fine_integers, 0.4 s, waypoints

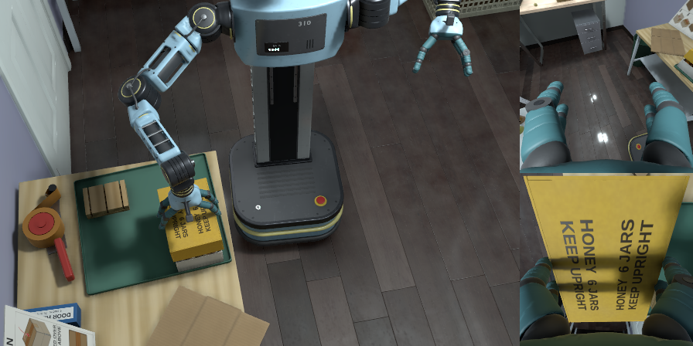R 532 -328 918, 0 1 -100, 16 -99 -1, 112, tips 19 -76 124, 19 78 123, -19 78 124, -19 -77 124. L 330 368 1185, 80 -18 -57, -25 -97 -4, 112, tips 19 66 131, 19 -66 131, -19 -66 131, -19 66 131. Base. Camera 1488 -185 2547, -55 3 -84, 10 99 -3
53249,-32841,91847,-31183,-2435,-69,11170,1866,-7647,12448,1857,7829,12311,-1857,7793,12361,-1857,-7681,12428,32982,36764,118465,26895,-3765,14123,11170,1857,6612,13103,1857,-6616,13100,-1857,-6616,13100,-1857,6615,13100,0,0,0

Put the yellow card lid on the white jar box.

53340,-33064,90665,-30969,-2427,-94,11170,1861,-6799,12868,1857,6867,12773,-1857,6374,13011,-1857,-6685,12901,32989,36774,118457,26890,-3766,14137,11170,1857,6612,13103,1857,-6616,13100,-1857,-6616,13100,-1857,6616,13100,-4,0,-3
